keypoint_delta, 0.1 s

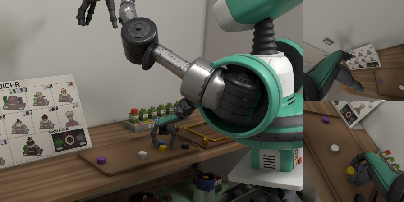R 72 607 1527, 1 100 -1, -91 1 41, 37, tips 15 21 124, 24 73 125, 6 73 125, -10 40 66, -21 39 59. L -164 144 1415, 0 100 0, 88 0 -48, 96, tips 15 12 123, 21 -106 124, 4 -106 125, -13 -107 122, -28 -104 102. Base. Camera 637, 1 27 96, 100 -4 0

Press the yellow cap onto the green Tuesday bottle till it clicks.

R500510500484501507515501493t500510500i500489500m500489500r500499500l500500500 L500500500 B500500500
